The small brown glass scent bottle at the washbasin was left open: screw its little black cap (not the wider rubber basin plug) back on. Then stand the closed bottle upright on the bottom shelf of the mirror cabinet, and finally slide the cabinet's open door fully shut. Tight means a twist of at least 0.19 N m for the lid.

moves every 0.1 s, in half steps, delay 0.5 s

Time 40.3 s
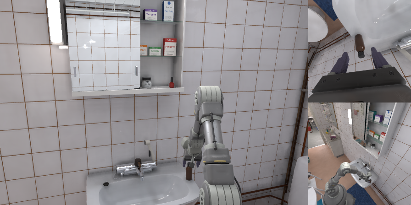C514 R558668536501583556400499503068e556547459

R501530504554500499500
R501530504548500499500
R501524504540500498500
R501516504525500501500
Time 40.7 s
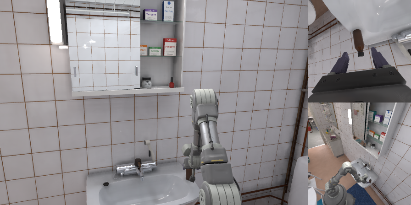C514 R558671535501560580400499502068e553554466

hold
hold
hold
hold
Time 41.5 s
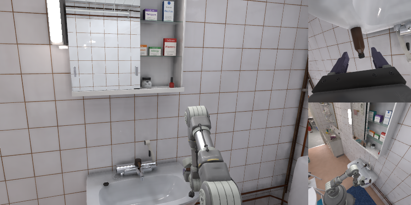C514 R559676536501530596400499501068e551574482

R501530562499500499492
R502526561499500499500
R501524551
R500514533499500499500
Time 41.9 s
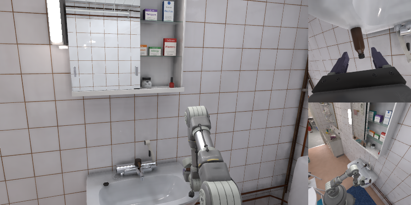C514 R559677538501530595400499501068e551575482

hold
hold
R500500500500500500460
R500500500500500500460
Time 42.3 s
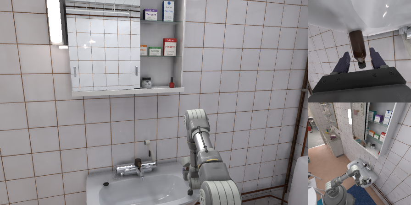C514 R559681548501530595400500501060e551580485

R499500501500500500460
R499500501500500500460
R499500501500500500490
R501500501500500500490
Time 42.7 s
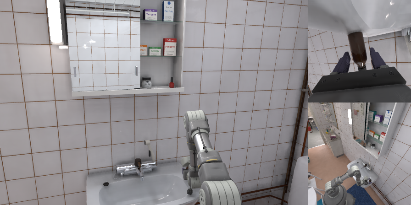C514 R559682550501531595400500501060e551581485

R501500501500500500490
hold
hold
hold
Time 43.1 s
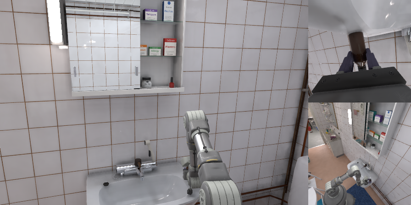C514 R559682550501531595400500501038e550581485

hold
R500480500
R500458500
R497430500
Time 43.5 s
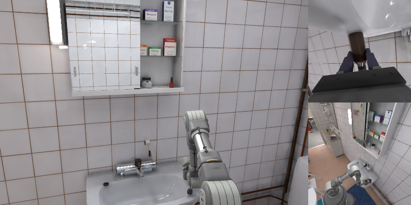C514 R559682550501531595400500501038e551581485

R493410498500498500500
R486392497500496500500
R478380494500494500500
R469372491500492500500
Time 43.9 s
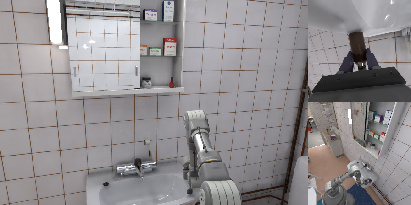C514 R559680550501531595400501501038e551578484

R465370489500492500500
R462370489501492501500
R461370487501492501500
R459370489501490501500
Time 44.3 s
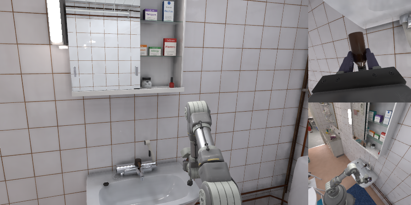C514 R557663549500531595400501499038e550563474

R461370487500490500500
R462370486500490500500
R461370487500490500500
R461370487500490500500
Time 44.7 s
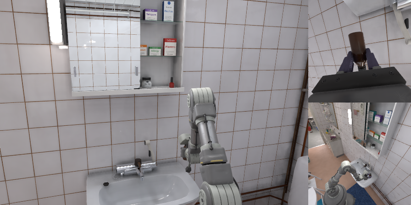C514 R551641547495531595400500495038e550546457

R461370487500490500500
R462368489501492501500
R461368487501492501500
R461368487501490501500
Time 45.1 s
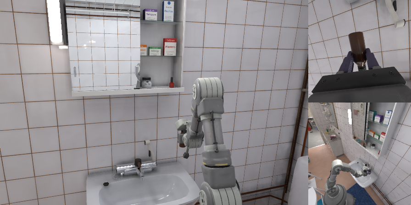C514 R544620544490531594401500489038e552535437

R461370487501490499500
R461370487501490499500
R459372489500490500500
R462382489501492501500
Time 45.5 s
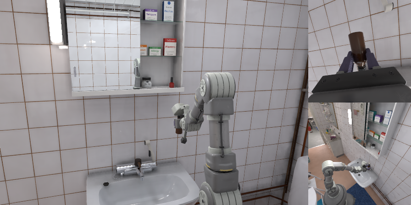C514 R537598542485531594401500484038e555530420

R468392489501492501500
R471396489503494500500
R468390489501492501500
R468386492501492501500
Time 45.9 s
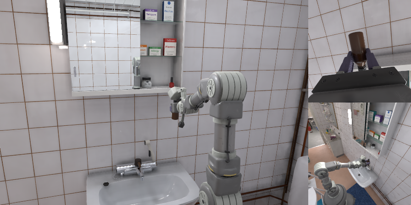C514 R531576540480531593402500478038e558528408

R468390495500492500500
R475404499500494500500
R481422506
R490444510
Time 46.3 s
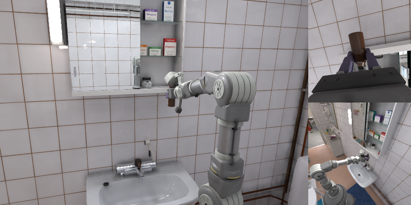C514 R526560538476531592403500475038e561528404

R495468510
hold
hold
hold
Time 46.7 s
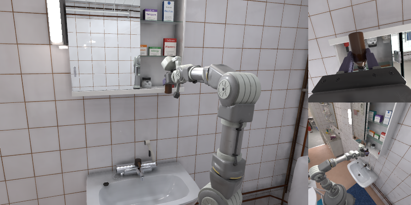C514 R521540537472531591404500471038e563528404

hold
R497500520
R492502541
R482504566
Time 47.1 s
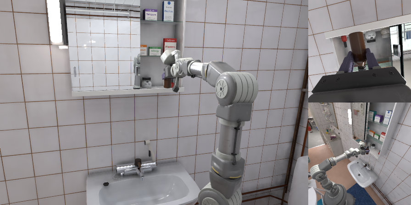C514 R520536538472531591404500471038e562528405

R476506583
R473504597501500499500e411516581
R471504607
R470508605
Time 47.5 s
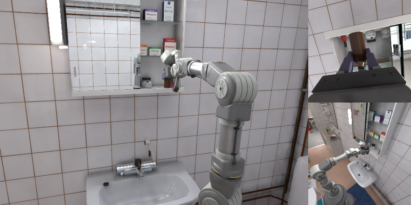C514 R520536540472531591404499471038e561528407

R473512591
R482524563
R490532536
R498528516
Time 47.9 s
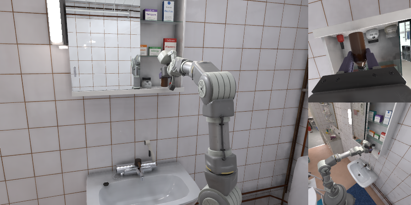C514 R515537555472532591404500470038e547530420

hold
hold
hold
hold
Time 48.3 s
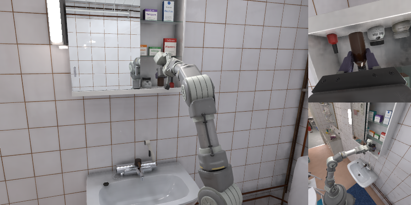C514 R511540568472531591404500471038e540535432

R501504501
R500506503
R500508503
R501508501
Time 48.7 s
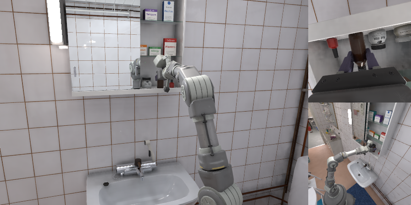C514 R511542568472531591404500471038e540535432

R500510500
R501500501
R500500503
hold
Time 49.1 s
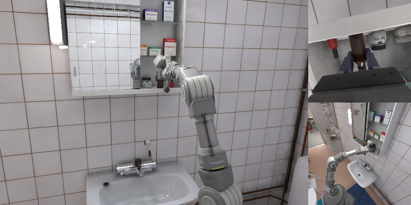C514 R511543568472531591404500471038e540535432

hold
hold
hold
R500500500500500500514
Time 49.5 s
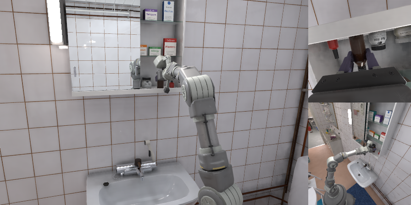C514 R511543568472530591404500471038e540535432

R500500500500500500510
hold
hold
hold
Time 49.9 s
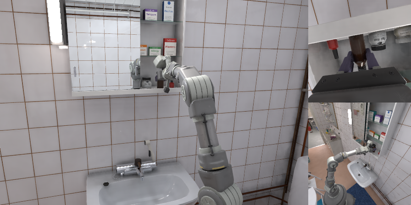C514 R511543568472531591404500471038e540535432

hold
R500500500
R506498486
R512494466
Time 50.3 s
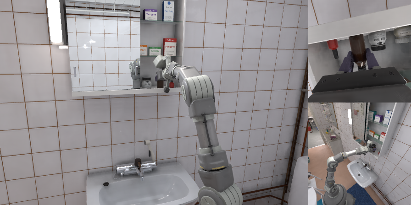C514 R511543568472531591404500471048e540535432

R519490438
R522484419500500500497
R516482409501500501500
R506482407504500502500
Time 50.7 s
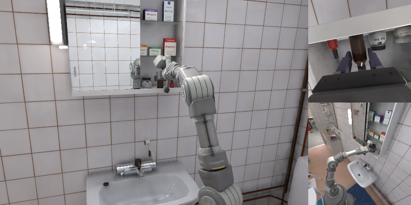C514 R511543568472531591404500471048e540535431

R487482419506500503500
R464482438511500503492
R445482456513500505500
R430482467515500505492
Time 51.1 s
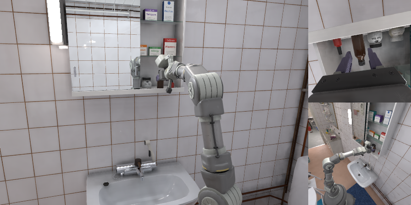C514 R515541555472530591404500471048e547530420

R429482468517500506500
R429480468518500505500
R429480468520500506494
R423478468520500506500
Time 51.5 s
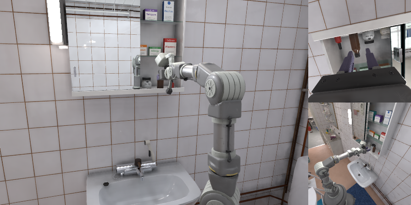C514 R511538543472524593404500471037e557528410

R418476468518500508500
R419478475515498505500
R430480486
R452488498504500502500
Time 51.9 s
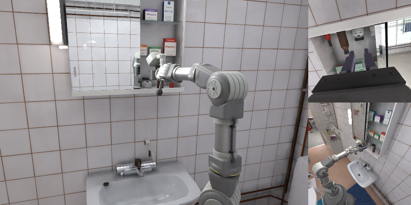C514 R499535538471514595404501471023e557528409

R474494502
hold
hold
hold
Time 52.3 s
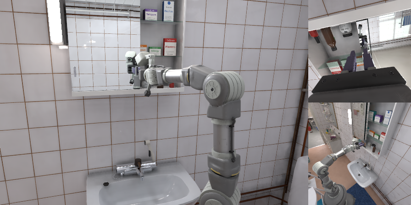C514 R487532533471505596404500471023e555528409

hold
R500500503
hold
hold
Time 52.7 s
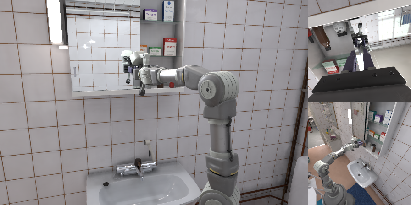C514 R482530533471504596404500471023e551529411

hold
hold
hold
hold
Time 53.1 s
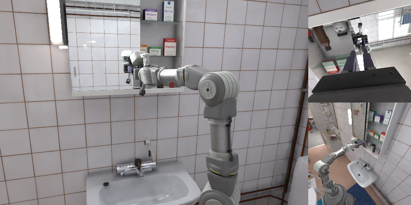C514 R482530533471504596404500471023e551529411

hold
hold
hold
R503500503
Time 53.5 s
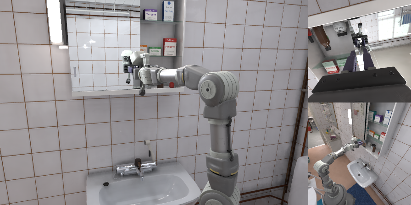C514 R482530533471504596404500471023e551529411

hold
Re507500504
hold
hold
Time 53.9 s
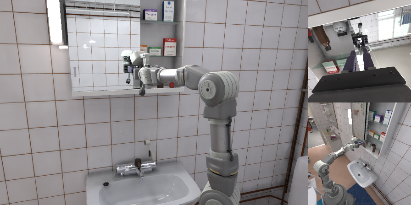C514 R482530533471504596404500471023e551529411

Re508500506
hold
hold
Re510500507
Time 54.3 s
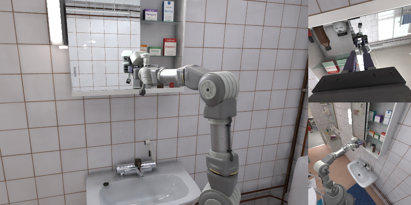C514 R482530533471504596404500471023e552529411

hold
R500500503e515500513
R497498517e533504544
R493496534e545512581
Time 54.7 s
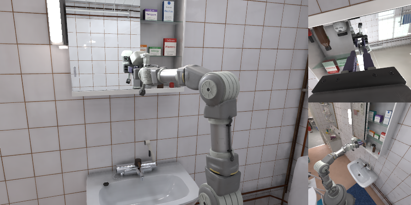C514 R482530533471504596404500471023e552529411

R487496548501498501500
R487500551
R497502541
R512502530
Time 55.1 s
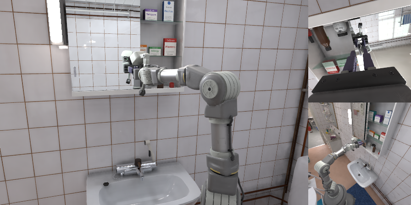C514 R482531533471504596404500471023e554529413

R533500527
R547498527
R570500533
R589500540
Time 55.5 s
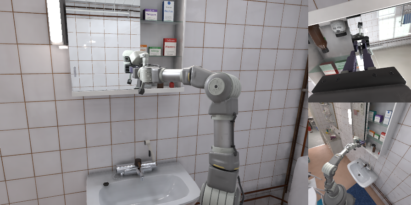C514 R480530540471504596404500471023e560531426

R612502543e521494472
R627500545e525494474
R639502546e533498480
R643502547
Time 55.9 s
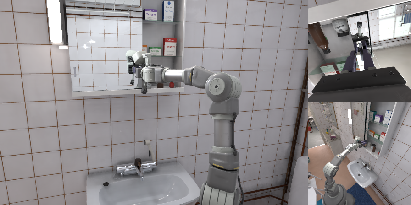C514 R486530545470503595405500470024e562532427

R641502546
R639502546
R629502541
R613502536
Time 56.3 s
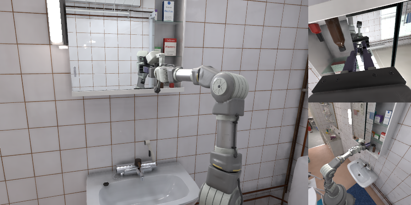C514 R505530551470503595405500470024e566531423

R591502530
R569502523
R545502516
hold
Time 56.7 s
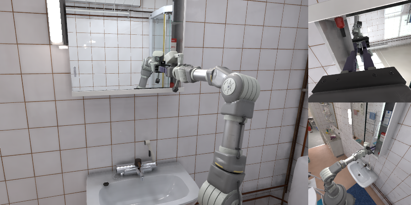C514 R525530558470503595405500470024e573532423

hold
hold
hold
R503502503
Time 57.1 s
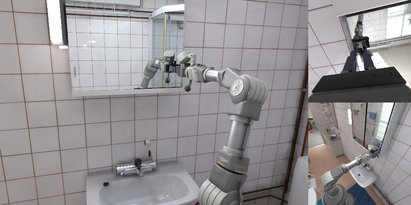C514 R541530562470503595405500470024e581534426

hold
R504500504
R506500503
R506500503
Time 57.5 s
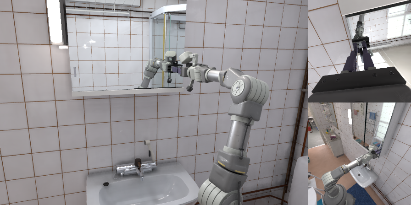C514 R542530563470503595404500470024e582534426

R506500503
R507500504
hold
R507500504
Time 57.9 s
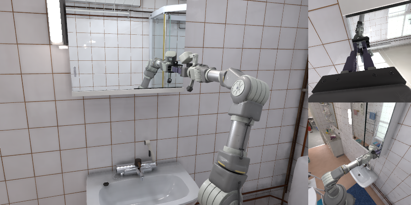C514 R542530563470503595405500470024e582534426

R510500505
R503500503500500500500
hold
hold
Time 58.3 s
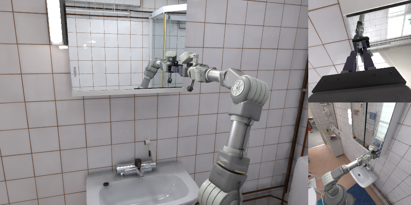C514 R542530563470503595405500470024e582534426

hold
hold
hold
R503500486500502500500
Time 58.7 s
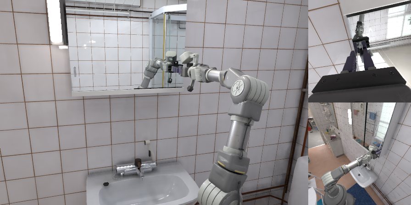C514 R542530563470503595405500470024e582534426

R505500468500502500509
R513500444
R517498427500500500527
R521500423
